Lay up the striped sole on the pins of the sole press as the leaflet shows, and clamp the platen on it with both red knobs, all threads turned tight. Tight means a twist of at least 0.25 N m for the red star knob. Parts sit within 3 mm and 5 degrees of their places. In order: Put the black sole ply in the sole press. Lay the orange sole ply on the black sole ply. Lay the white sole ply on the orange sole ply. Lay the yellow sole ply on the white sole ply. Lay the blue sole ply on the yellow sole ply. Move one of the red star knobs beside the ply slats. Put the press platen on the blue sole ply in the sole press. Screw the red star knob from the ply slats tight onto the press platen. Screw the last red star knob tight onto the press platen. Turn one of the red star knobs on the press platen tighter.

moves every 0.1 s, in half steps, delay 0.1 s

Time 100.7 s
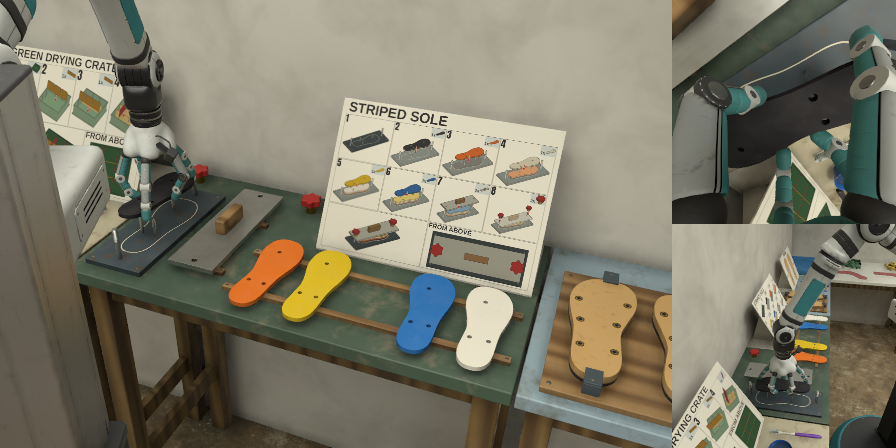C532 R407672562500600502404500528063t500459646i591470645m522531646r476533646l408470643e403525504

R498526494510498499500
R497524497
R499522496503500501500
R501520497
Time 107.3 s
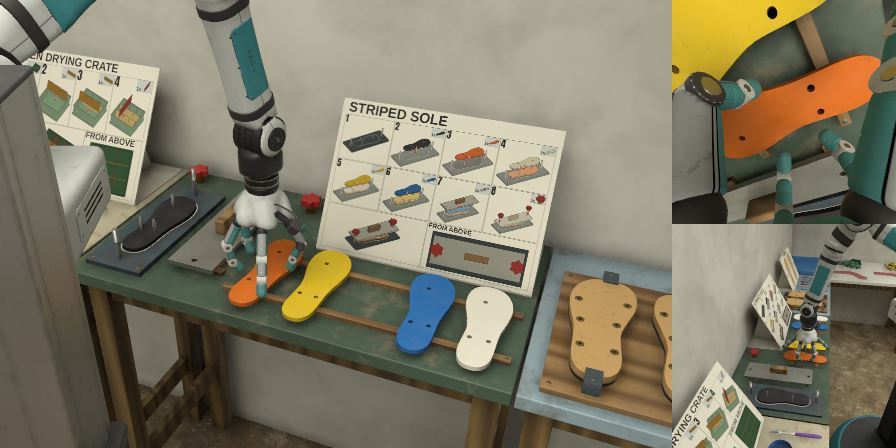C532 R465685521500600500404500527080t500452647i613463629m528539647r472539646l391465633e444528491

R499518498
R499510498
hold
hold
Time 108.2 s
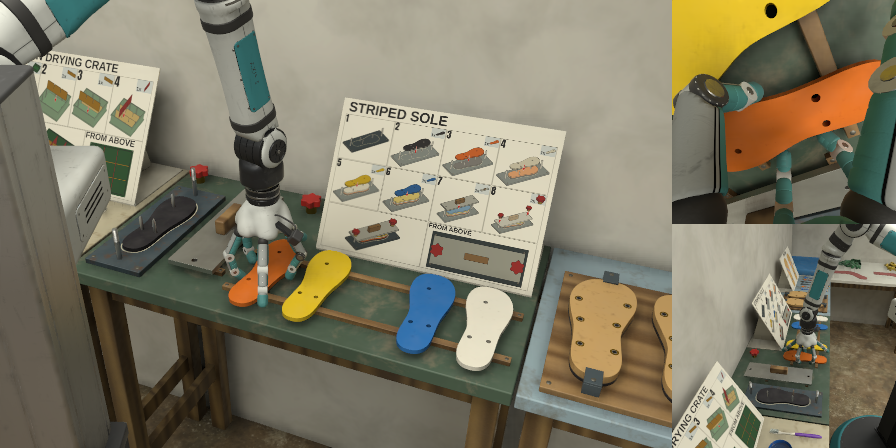C532 R465689521500600500404500527071t500457647i613463629m526536647r475535647l391465633e444530492

Rt500499500m500499500r501499500
Rt500503499i498501501m499498499r501498499l497499497
Ri496501503l499500499
Rt500505499i495502504m499498499
Rt500504499i497501502l500500499
Ri498501502r501498500l499500499
Ri498500502m499498500
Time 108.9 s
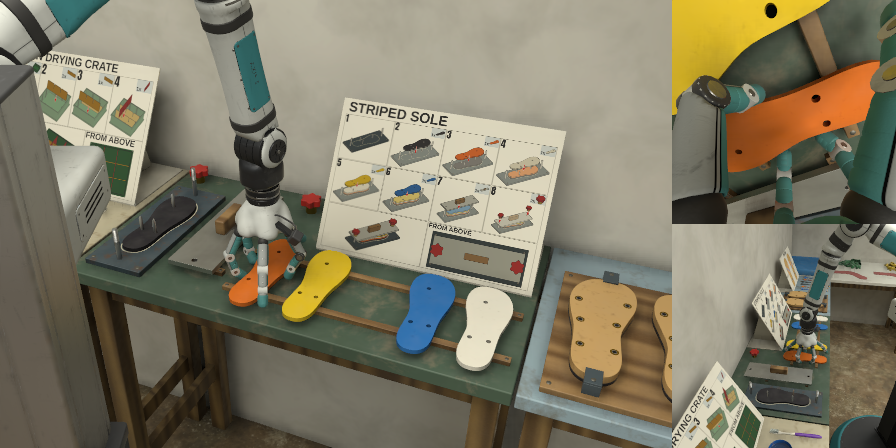C532 R465689521500600500404500527070t500458646i607465633m525536646r475535646l394466635e444531492

R499486498
R499464498i497501502
R492442503500498500500
R482428510
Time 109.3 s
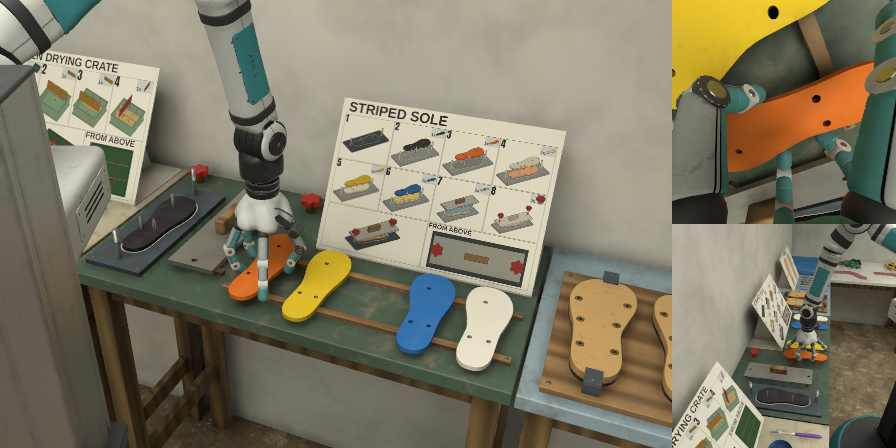C532 R465682521500600500404500527069t500458646i604466636m525535647r475534646l394466636e442525490

R462436525500498500500
R438458542500498500500
R420480552498498501500
R416494558498498501500
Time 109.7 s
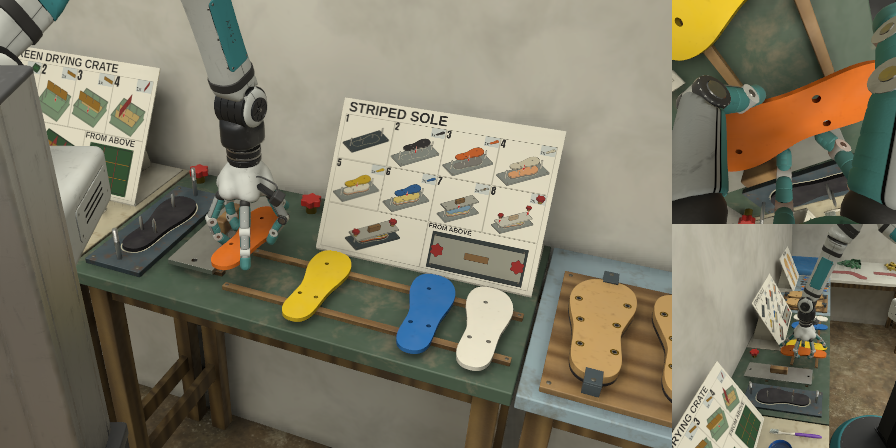C532 R453673529500600500403500525069t500458646i604466636m525535647r475534646l394466636e432518491

R414502558500498500500
R414504558
R414504558501498502500
R414504558501498502500
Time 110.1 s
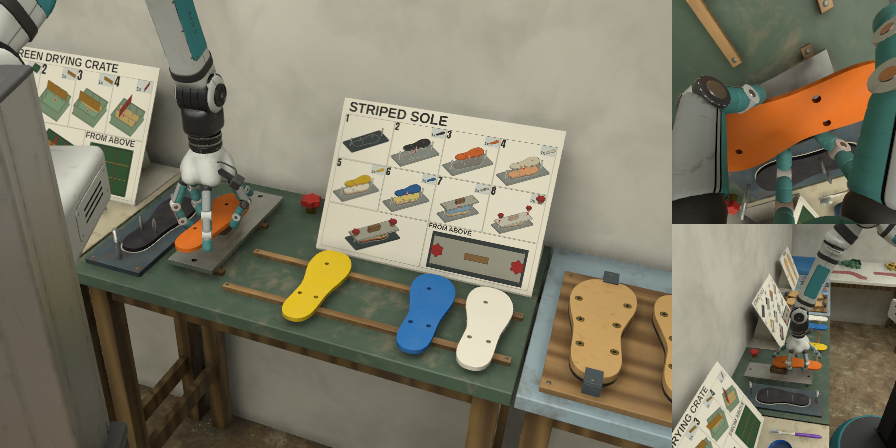C532 R434674542500600499403501524069t500458646i604466636m525535647r475534646l394466636e420520498

R414504558
R414504558502498499500
R419504555
R430504549501498502500
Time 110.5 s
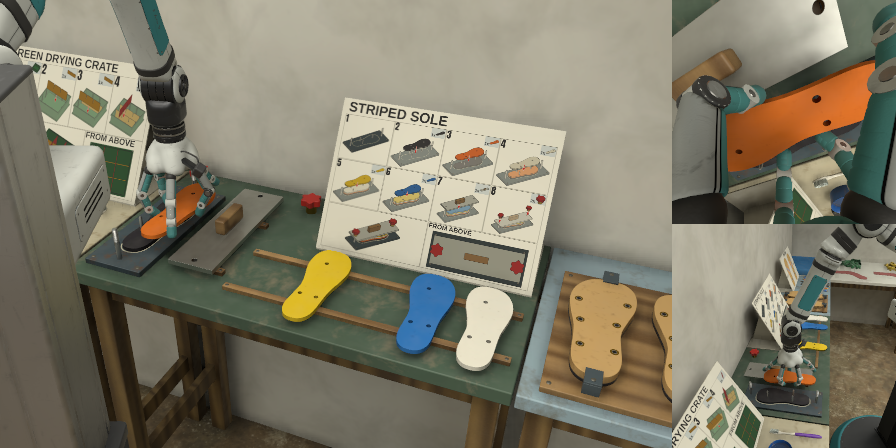C532 R416675555501600500403501523069t500458646i604466636m525535647r475534646l394466636e408524504

R445502538501498502500
R462500525
R479500513
R493498504
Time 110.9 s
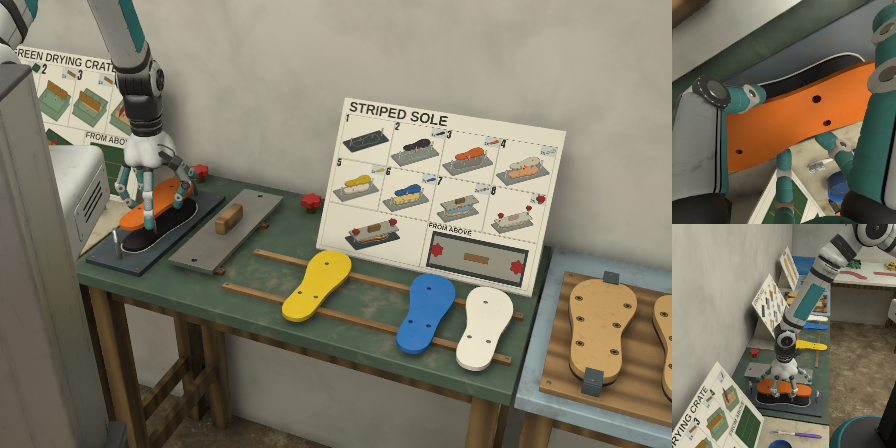C532 R407676561501600499402501522068t500458646i604466636m525535647r475534646l394466636e403527506

hold
hold
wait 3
R504498499
hold
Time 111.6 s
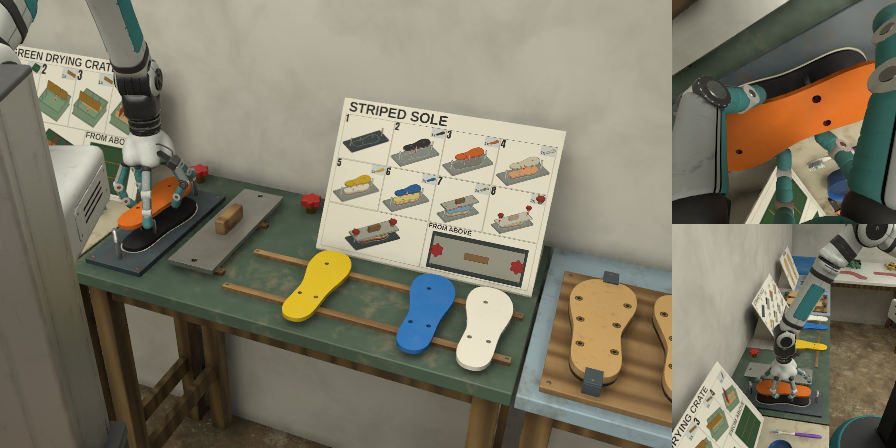C532 R407676562500600500402500522068t500459646i604466636m525535647r475534646l394466636e403527506

hold
hold
R501506497
R504514499500502500500
R504514499
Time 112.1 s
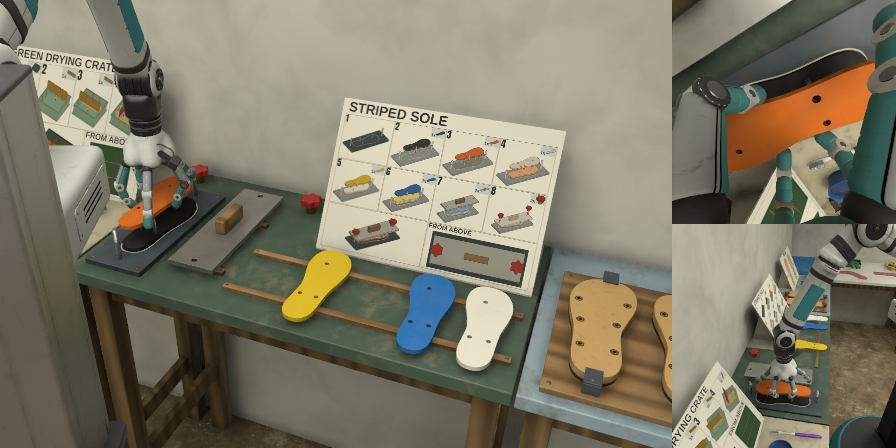C532 R407677562500600500402500522068t500459646i604466636m525535647r475534646l394466636e403529507

R501510497
R501506497
hold
hold
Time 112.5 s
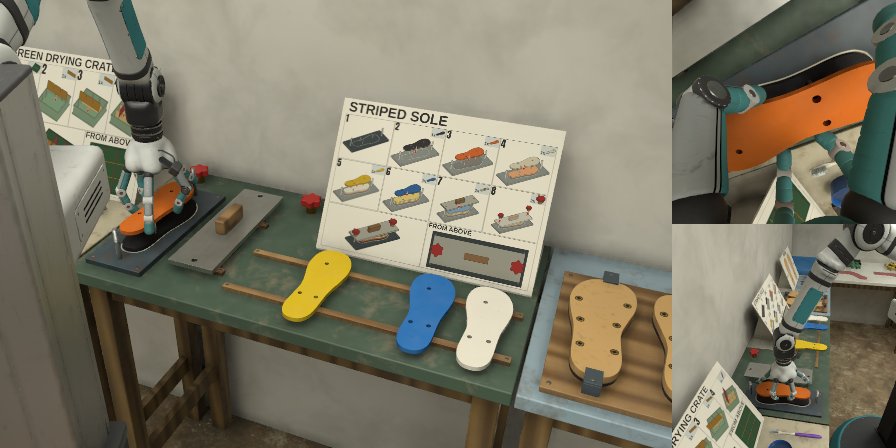C532 R407679562500600500403500523068t500459646i604466636m525535647r475534646l394466636e403530507

hold
Rt500501500m499499500r500499500l499499499
Rt500499500m500499500r500499500l499500500
Rm500501500r500501500
Rt500499500m501501500r499501500
Rt500499500m501502500r499502500l500500501
Rt500499500m502502500l502500502
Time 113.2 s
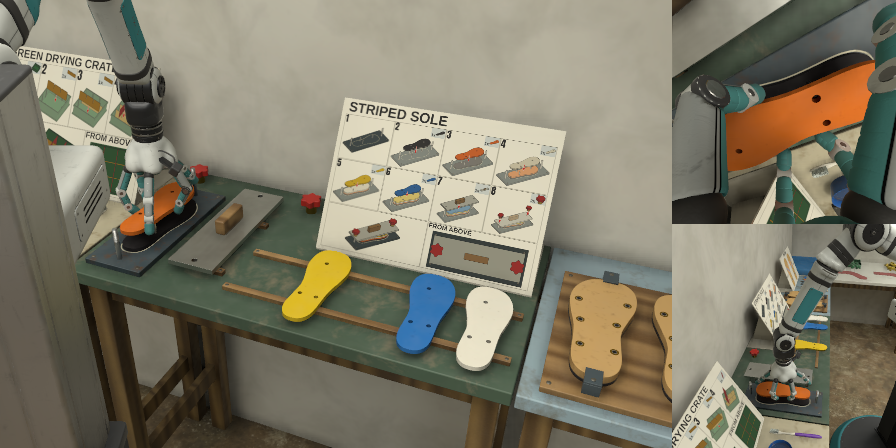C532 R407679562500600500403500523071t500457646i604466636m526536647r475535646l394466635e403530507

Rt500496500m503503500r498503500l501500501
Ri502499498m502502500r498503500l498499498
Rt500497500i505498496l495498495
Ri507498495l495498496
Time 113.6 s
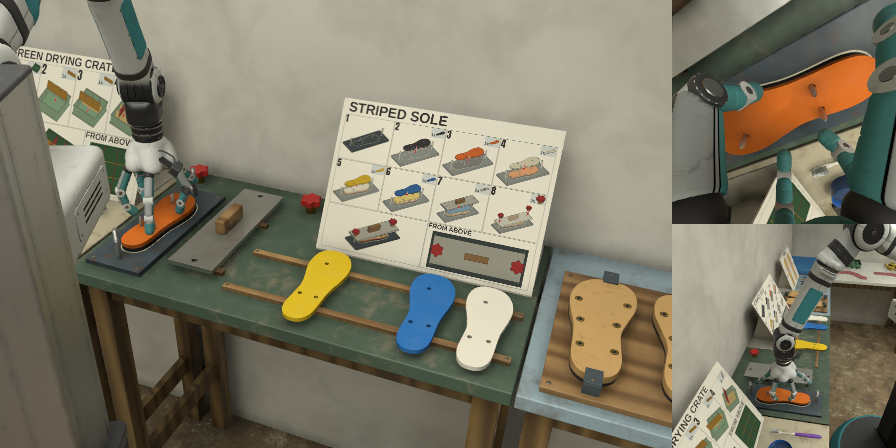C532 R407679562500600500403500523078t500453646i605466635m528538647r473538647l394466636e403530507

Rt500499500i506498496r499501500l493498494
Rl493498494
Ri501500499l496499497
Rl498499498
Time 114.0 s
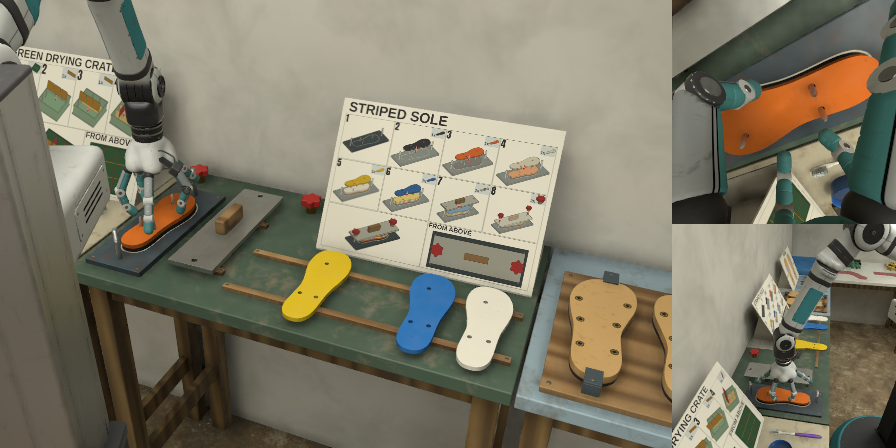C532 R407679562500600500403500523079t500452646i612464630m528538647r472539646l388464631e403530507

Ri501500499
R505480496506500500500i504499497
R511448490517500501500i504499496l499500499
R527426480533500497500i502499498
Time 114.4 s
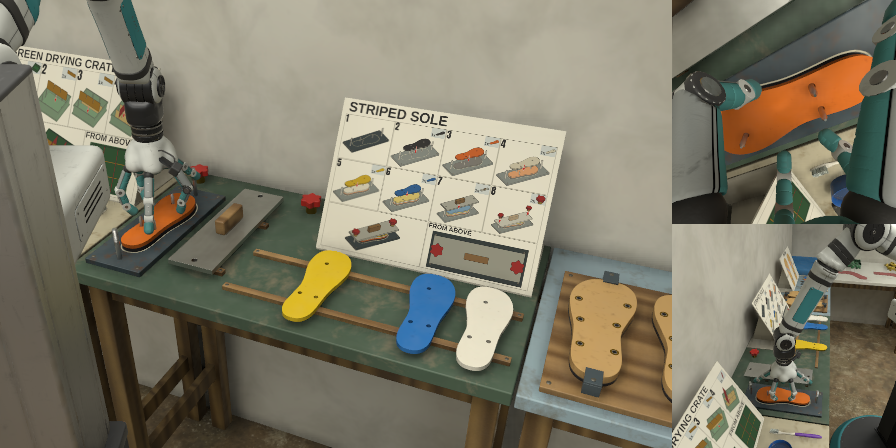C532 R408676562500600503403500523079t500452646i612464630m528538647r472539646l388464630e404525504

R552426468548500492500
R568434458555500488500
R571444455558500485500
R574450456553500482500
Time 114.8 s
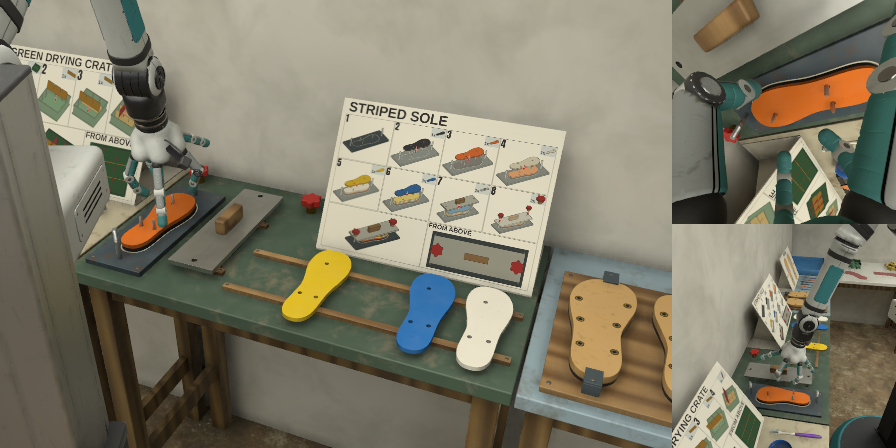C532 R419661556506592538402498522079t500452646i613463629m528539647r472539646l387464629e409508491

R583454453541504478500
R589460451526504478500
R595470449511506482500
R601480449501506483500
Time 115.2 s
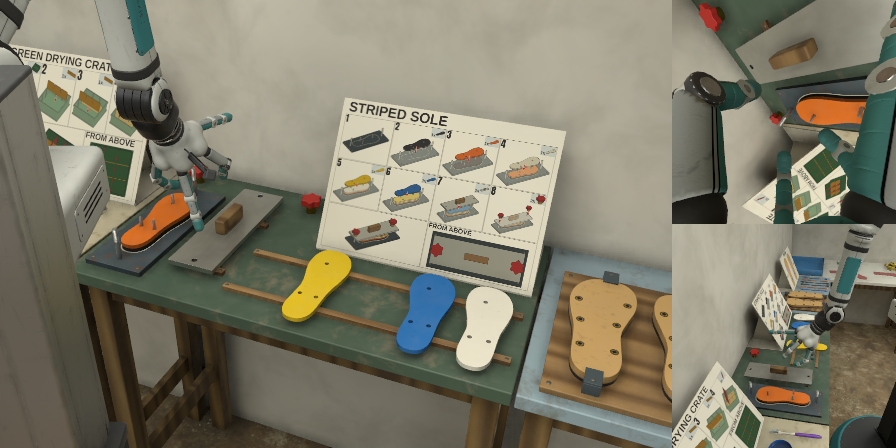C532 R437651546519578560403506524079t500452646i613463629m528539647r472539646l387464629e418504484

R603490448494506483500
R602496447492506484500
R602498447490508484500
R602500447490508484500
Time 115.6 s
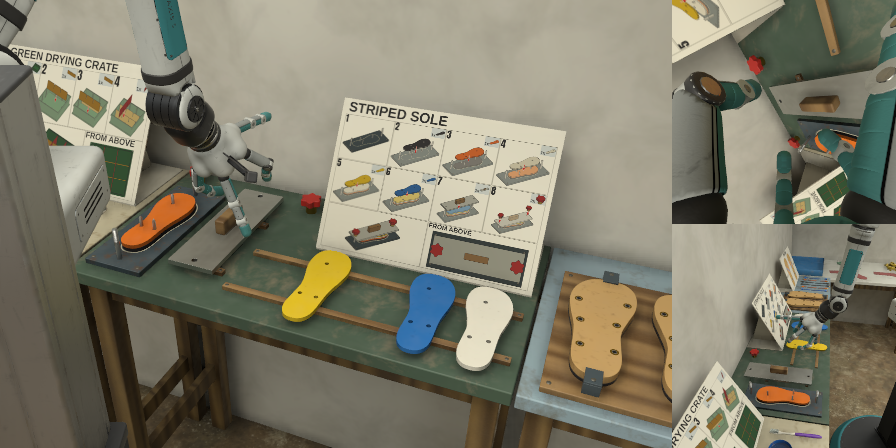C532 R459650535531577556405518527079t500452646i613463629m528539647r472539646l387464629e428503478

R600500447489506485500
R600500445489506485500
R600498447489506487500
R602498447489506487500
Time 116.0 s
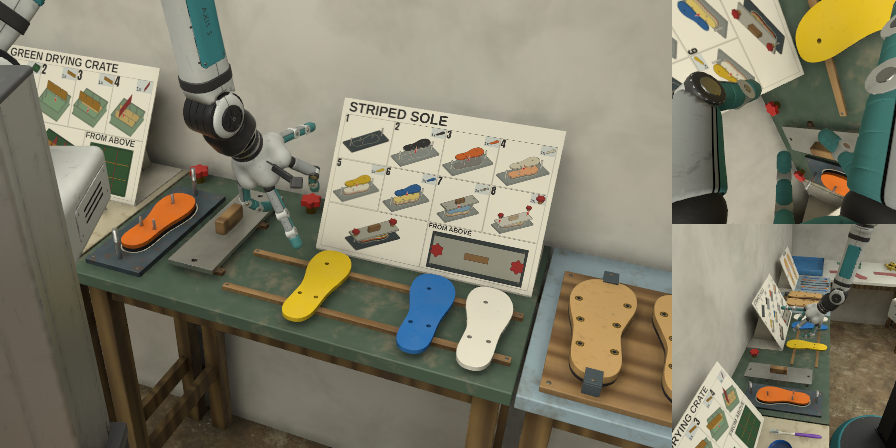C532 R482650524541577549409530529079t500452646i613463629m528539647r472539646l387464629e438504471

R602500445488506489500
R600500445488506489500
R600498447488506489500
R600498447489506491500
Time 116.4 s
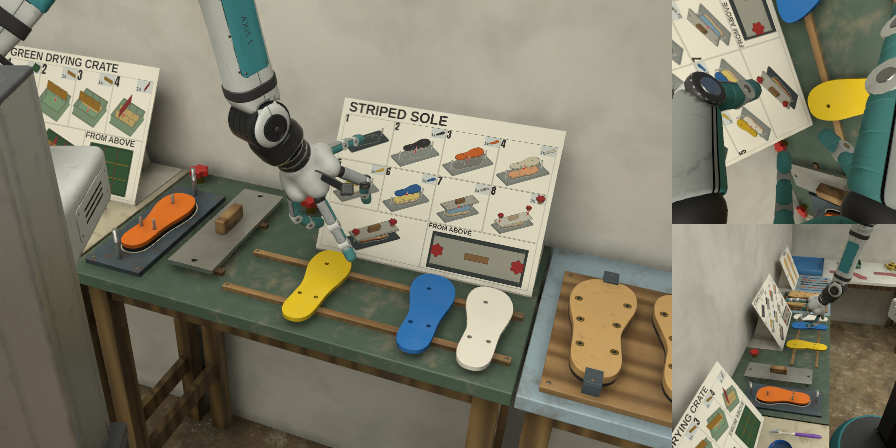C532 R507650511550577539414541529079t500452646i613463629m528539647r472539646l387464629e447506465

R598502448489506491500
R595506449489506491500
R590514453491504492500
R580522456491504497500
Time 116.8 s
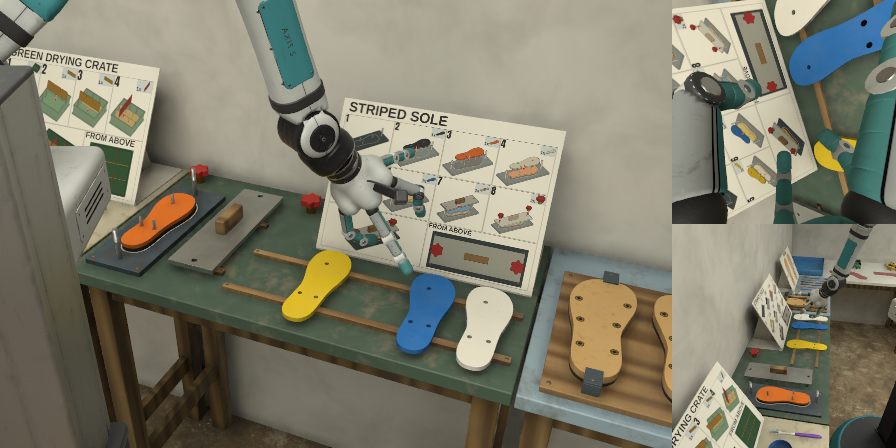C532 R525651501555577532417547529079t500452646i613463629m528539647r472539646l387464629e456511460

R571530461490504501500
R559530469489502506500
R543528477489502510500
R530524483490502514500
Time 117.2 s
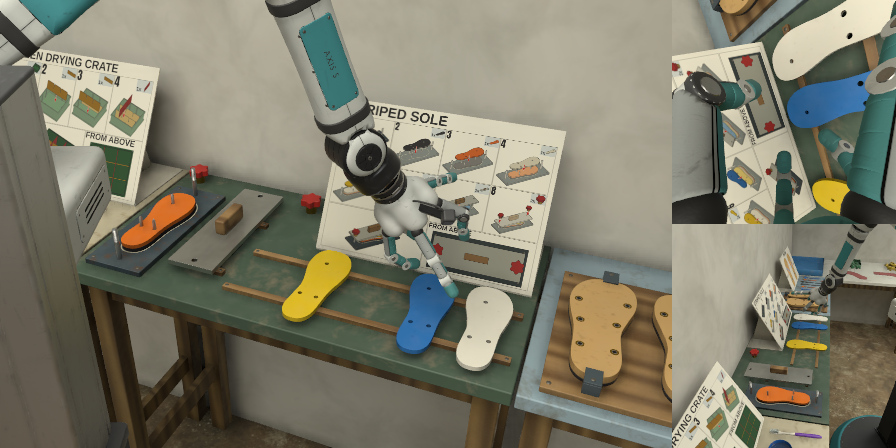C532 R540658494553581525416547526079t500452646i613463629m528539647r472539646l387464629e463518457

R525522485491500516500
R528522482490500514500
R532524481489502516500
R538536481486500528500
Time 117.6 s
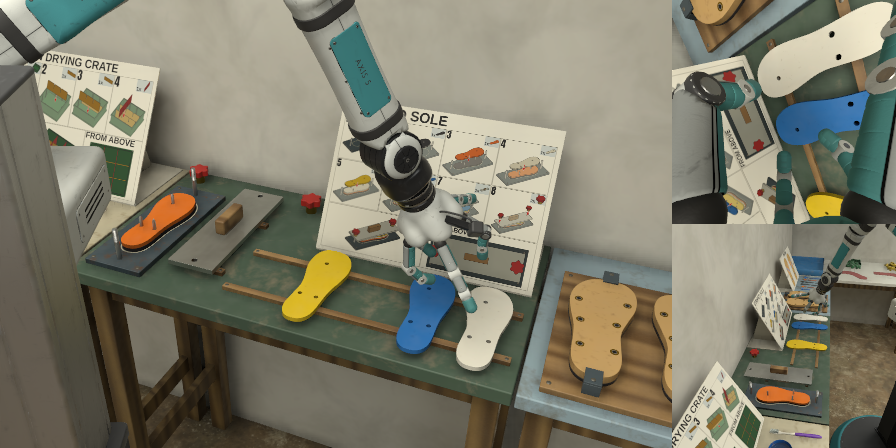C532 R546664490544588518411539524079t500452646i613463629m528539647r472539646l387464629e468524457

R546546480483500537500
R546546480484500539500
R540540480484500535500
R534534482487500532500
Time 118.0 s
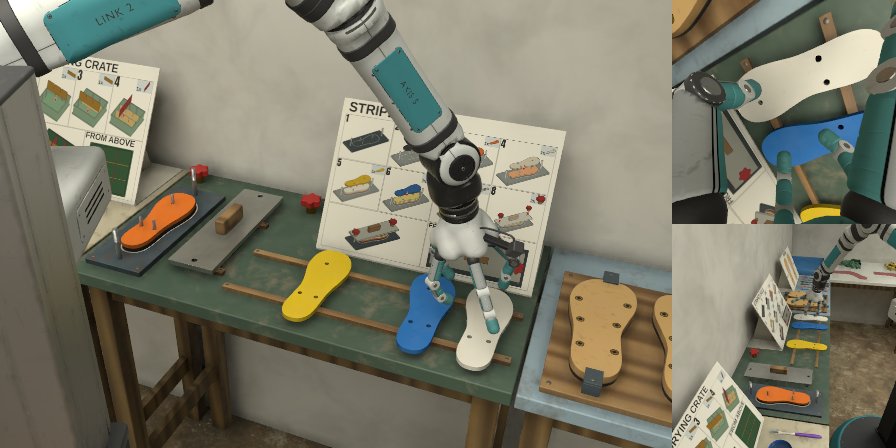C532 R555674486519598507404517520080t500452646i613463629m528539647r472539646l387464629e477543456

R530530483491500528500
R525524485492500522500
R512514492496500512500
hold
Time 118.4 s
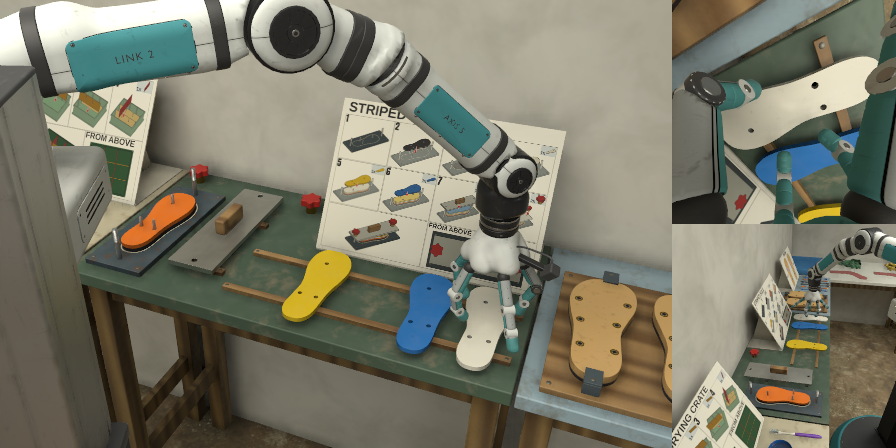C532 R561680482500600500402500520080t500452646i613463629m528539647r472539646l387464629e481561455

hold
hold
hold
hold
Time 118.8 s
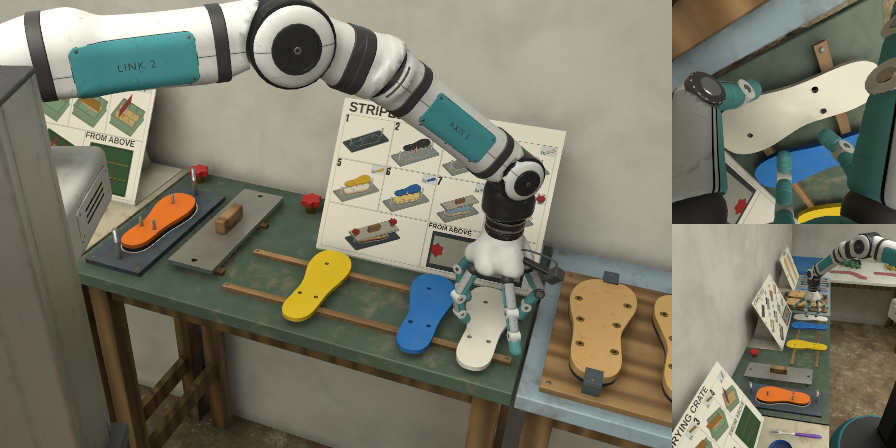C532 R561681482499600500402499520080t500452646i613463629m528539647r472539646l387464629e481561455

R497498499
R496498499
hold
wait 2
R491506499
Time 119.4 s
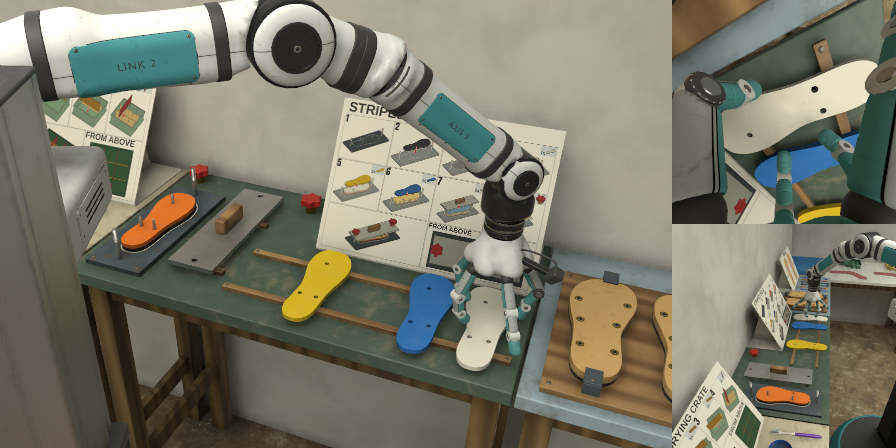C532 R561681483500600500402499520080t500452646i613463629m528539647r472539646l387464629e481561456

R483516499
R485524499
R494526500499500498500
R497526499
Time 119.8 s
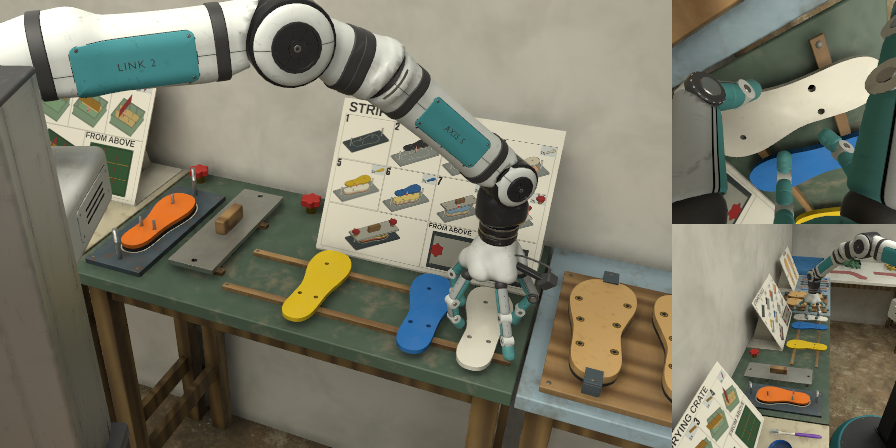C532 R559685482500600500402500520080t500452646i613463629m528539647r472539646l387464629e481563456

R497520499
R497510499
hold
hold
